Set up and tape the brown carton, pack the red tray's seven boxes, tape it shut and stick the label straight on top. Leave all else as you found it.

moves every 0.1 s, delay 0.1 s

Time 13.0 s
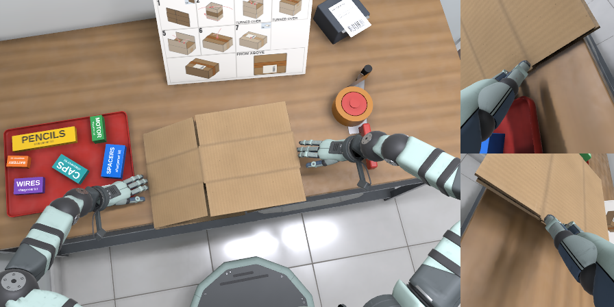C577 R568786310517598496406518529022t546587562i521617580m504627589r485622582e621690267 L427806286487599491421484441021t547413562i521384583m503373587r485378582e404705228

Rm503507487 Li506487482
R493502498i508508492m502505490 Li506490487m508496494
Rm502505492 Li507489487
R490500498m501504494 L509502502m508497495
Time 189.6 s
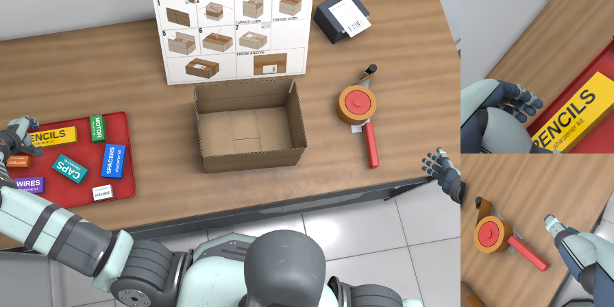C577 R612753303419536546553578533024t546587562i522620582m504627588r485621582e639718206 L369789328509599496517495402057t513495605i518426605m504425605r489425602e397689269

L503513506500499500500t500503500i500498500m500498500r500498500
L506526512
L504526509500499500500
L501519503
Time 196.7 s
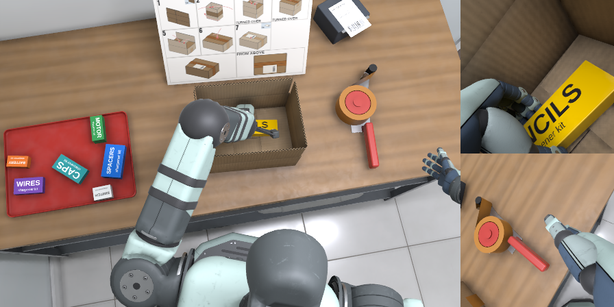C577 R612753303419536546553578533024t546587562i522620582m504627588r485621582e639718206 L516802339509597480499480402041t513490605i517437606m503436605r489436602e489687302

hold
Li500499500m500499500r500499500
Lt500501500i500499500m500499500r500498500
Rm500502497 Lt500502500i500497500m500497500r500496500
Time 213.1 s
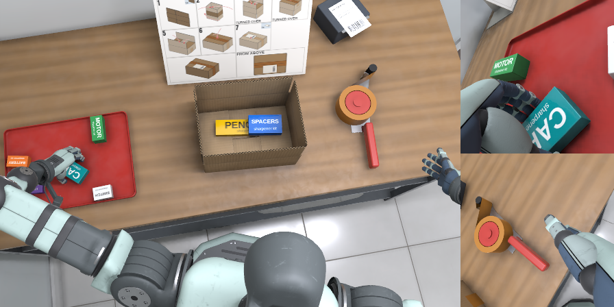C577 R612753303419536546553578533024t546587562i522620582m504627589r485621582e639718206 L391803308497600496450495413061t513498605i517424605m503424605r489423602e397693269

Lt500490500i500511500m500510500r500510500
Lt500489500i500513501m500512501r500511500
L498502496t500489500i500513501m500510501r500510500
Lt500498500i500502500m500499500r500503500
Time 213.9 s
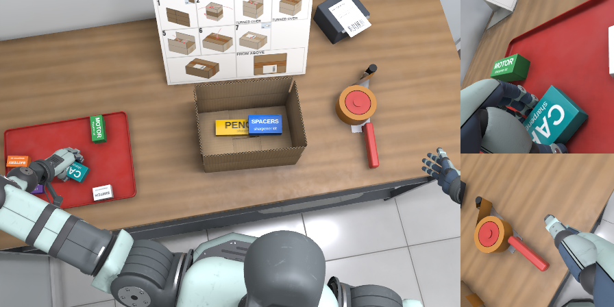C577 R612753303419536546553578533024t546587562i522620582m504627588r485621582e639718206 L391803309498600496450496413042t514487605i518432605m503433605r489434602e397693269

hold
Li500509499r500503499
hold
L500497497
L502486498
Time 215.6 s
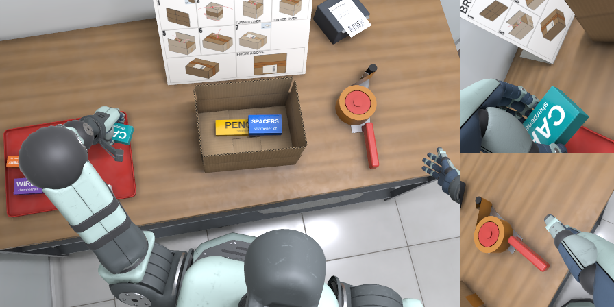C577 R612753303419536546553578533024t546587562i522620582m504627588r485621582e639718206 L431762323497599489474489404041t513487605i518434605m503434605r489435602e442650277

Rm500502497 L561478522498491499500
L561478523498490499500
L558483518499491500500
L555490510499494500500e539502492
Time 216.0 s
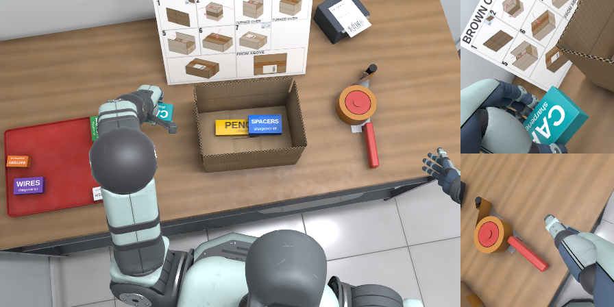C577 R612753303419536546553578533024t546587562i522620582m504627588r485621582e639718206 L460751333498599485489485402041t513487605i518434605m503434605r489435602e467646275

Rm500502497 L552496505500496499500e529503494
L551498504500497499500e518503497
L551499504499497499500e508503501
L551498503499496499500e502504505
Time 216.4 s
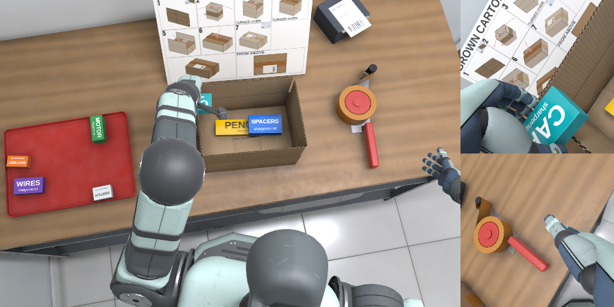C577 R612753303419536546553578533024t546587562i522620582m504627589r485621582e639718206 L484749337499599484496484401041t513487605i518434605m503434605r489435602e481646271

L544507503e506509512
L532524502e508516522
L518539501e507523530
L506547500t498485497i500507499e508527531
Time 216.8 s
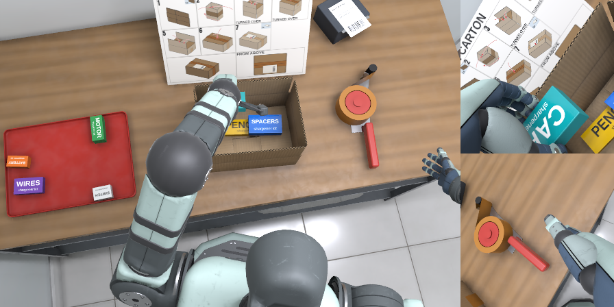C577 R612753303419536546553578533024t546587562i522620582m504627589r485621582e639718206 L502753339499599483499483401041t513487605i518434605m503434605r489435602e483650276

L499550500
L498550499
L498550499e503537530
L498550499e500540529
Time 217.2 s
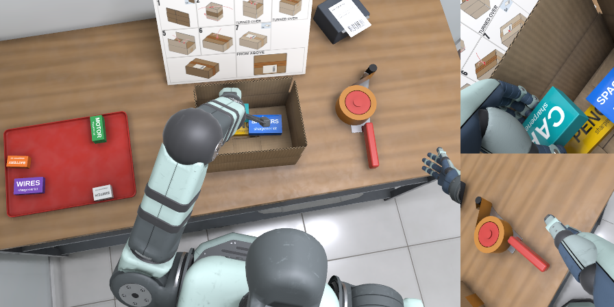C577 R612753303419536546554578533024t546587562i522620582m504627589r485621582e639718206 L504774339500598483499483402041t512488604i518434605m503434605r489435602e487663289

L498543499e503536522
L498529499e505525513
L499519499t501485498r501502500e504518508
L499516499
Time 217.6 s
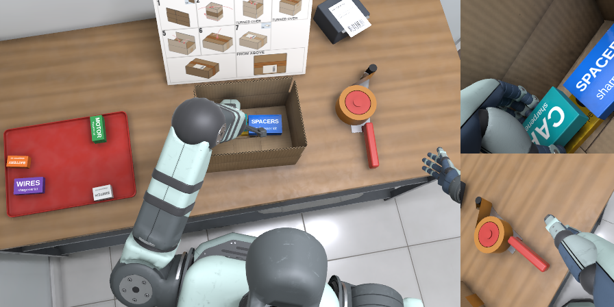C577 R612753303419536546553578533024t546587562i522620582m504627589r485621582e639718206 L504791339500598483499483402041t512488604i518434605m503434605r489435602e487676298

L499513498
L499506499
hold
hold
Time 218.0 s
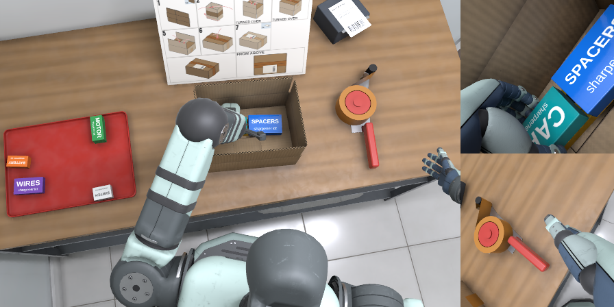C577 R612753303419536546553578533024t546587562i522620582m504627589r485621582e639718206 L504798339500599483499483401041t512488605i518434605m503434605r490435602e488681300

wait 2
Lt500492499i500503500m500503499r500501500
L499500499500499500500t501500500i500500501m500501500r500501500
Lt500501500i500499500m500499500r500499500
hold
Lt499500500i500499499m500499500r500498500
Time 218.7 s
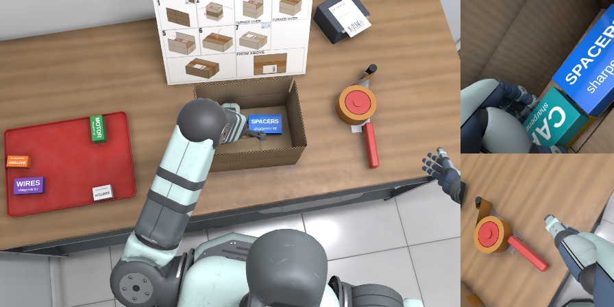C577 R612753303419536546553578533024t546587562i522620582m504627588r485621582e639718206 L504798339500599483500483401044t513490605i518433605m503434605r490434602e488681300

Lt500501500i500498500m500498500r500498500
Lt500505500i500495500m500495500r500494500
Lt500507500i500493500m500493500r500493500
Lt500505500i500495500
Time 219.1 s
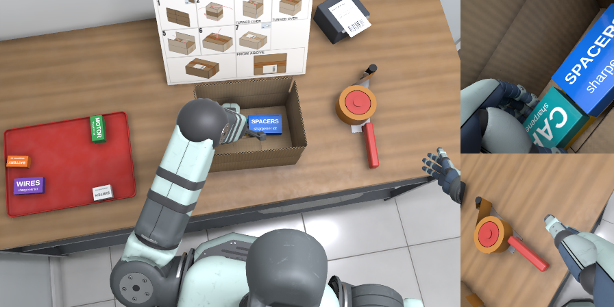C577 R612753303419536546553578533024t546587562i522620582m504627588r485621582e639718206 L504798339500599483500483401050t512493605i518429605m503430605r490430602e488681300

Lt500502500
L499489500
L499470500
L499451500
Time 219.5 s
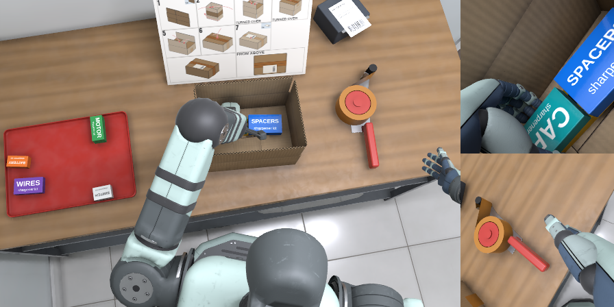C577 R612753303419536546553578533024t546587562i522620582m504627588r485621582e639718206 L504796339500599483500483401057t512496605i518426605m503426605r490426602e488680300

L499437499m501499500
L499430499
L499429498
L494438498
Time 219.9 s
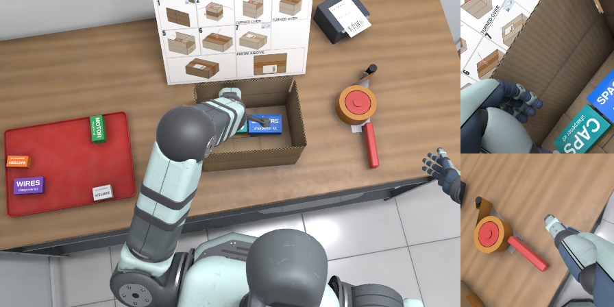C577 R612753303419536546553578533024t546587562i522620582m504627588r485621582e639718206 L504768339500599484500484401058t512496605i518426605m504426605r490426602e483661289

L485454498m499500500
L472472498t500501500i500498500m499498500r500497500
L457487497500500499500
L448496496
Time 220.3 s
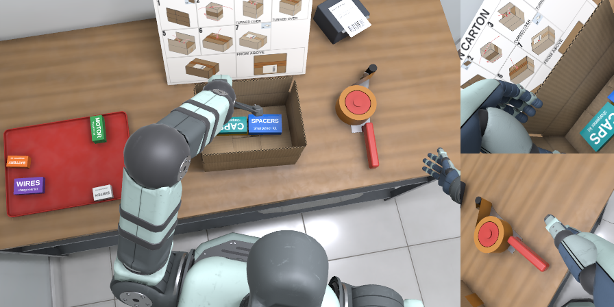C577 R612753303419536546553578533024t546587562i522620582m504627588r485621582e639718206 L496750338500599483500483401059t512496605i518425605m503425605r490425602e475648277

L445499495500499499500
L446498494501499499500
Rm500502497 L446498494501499499500
L445502490501499499500
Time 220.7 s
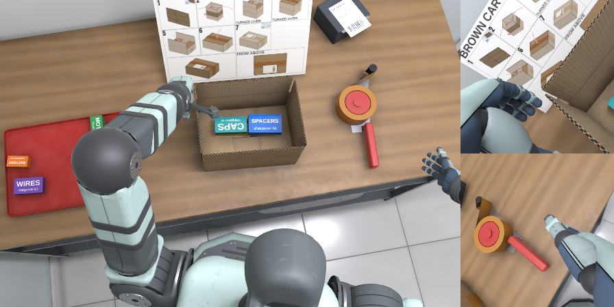C577 R612753303419536546553578533024t546587562i522620582m504627588r485621582e639718206 L474750336502599485500485401060t512497605i518424605m503424605r490423602e459645275

L443508484501499499500
L441513478501499498500
Rm500502497 L440514476501498498500
L441515476501498498500e463508486
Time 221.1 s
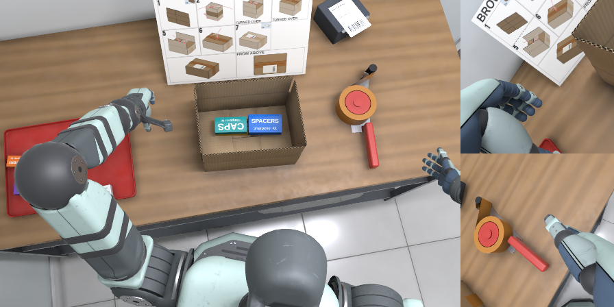C577 R612753303419536546553578533024t546587562i522620582m504627588r485621582e639718206 L450753329505599486501486401060t512497605i518424605m503424605r490423602e440646270

L442515477501499498500e480506493
L441517475501499499500e491506503
L438521473502498498500e491512514
L435525472502498498500e485522523
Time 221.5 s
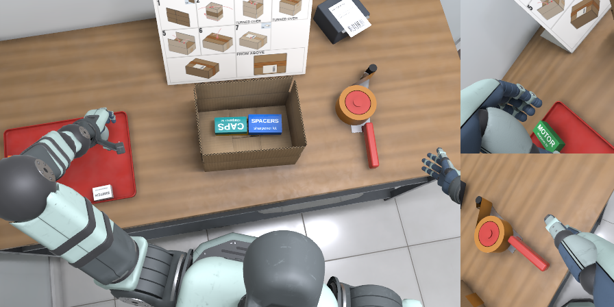C577 R612753303419536546553578533024t546587562i522620582m504627589r485621582e639718206 L425760320509599489503488401060t512497605i518424605m503424605r490423602e429649266

L433526471502498498500e478531526
L433525471502498497500e465535513
L434525470502498497500
L436527470502498497500
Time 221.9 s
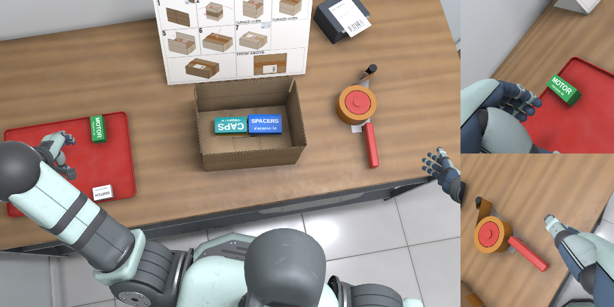C577 R612753303419536546553578533024t546587562i522620582m504627589r485621582e639718206 L397771308513599492506491401060t512497605i518424605m503424605r490423602e419661274

L438528472502498498500e458545485
L439528474502498498500e463549484
L440528475502498498500e465554479
L454522481502499499500e475546482
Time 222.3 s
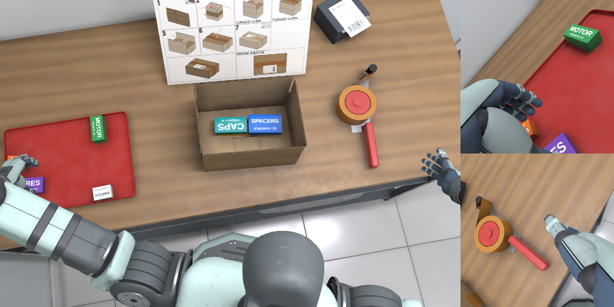C577 R612753303419536546553578533024t546587562i522620582m504627589r485621582e639718206 L373782298517598495508493401060t512497605i518424605m503424605r490423602e400680267

L477511490
hold
hold
hold
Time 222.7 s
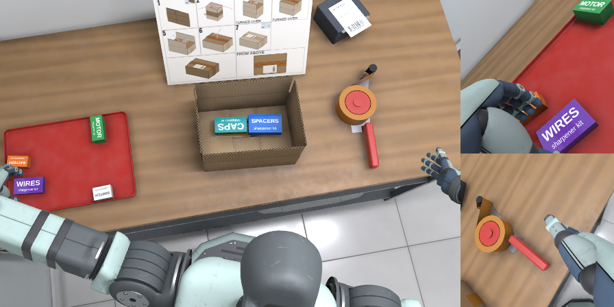C577 R611753303419536546554578533024t546587562i522620582m504627589r485621582e639718206 L361788293518598496508495400060t512497605i518424605m503424605r490423602e394692262

hold
L504515506
L507530513500501500500
L505529510
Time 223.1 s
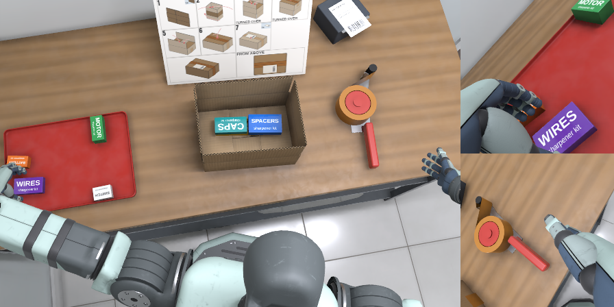C577 R612753303419536546554578533024t546587562i522620582m504627589r485621582e639718206 L363792295518598496508495400060t512497605i518424605m503424605r490423602e393693262

L502520503
L501515499
L501513498
L500508499
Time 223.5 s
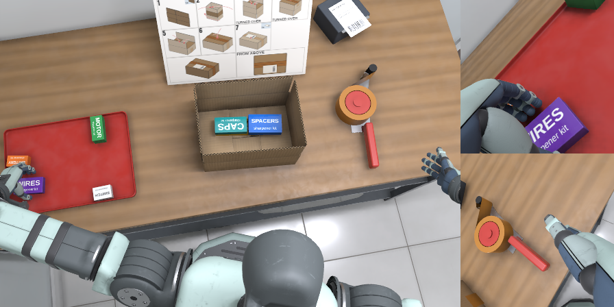C577 R612753303419536546554578533024t546587562i522620582m504627588r485621582e639718206 L363801297518598496507495400060t512497605i518424605m503424605r490423602e392700260

hold
hold
L500501499t500499500i500502500m500502501r500502500
Lt500496500i500506500m500505501r500505500
Lt500493499i500509500m500508500r500508500
